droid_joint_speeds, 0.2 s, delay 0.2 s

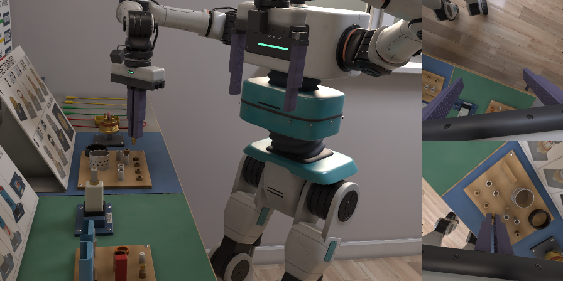R joints 98 31 -96 94 -84 87 48, 484 -127 961, 1 0 -100, 25 -97 0, 6. L joints 117 45 -92 97 112 -104 55, 439 221 1125, 0 0 -100, 0 100 0, 128. Torso joints 370. Base. Camera 1123 789 1323, -67 -68 -32, -73 68 8

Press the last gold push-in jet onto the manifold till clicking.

[0.11, 0.72, 0.06, 0.43, 0.04, 0.17, -0.27, 1.00, 0.00, 0.00, 0.00, 0.00, 0.00, 0.00, 0.00, 0.00, 0.000, 0.000, 0.000, 0.00]
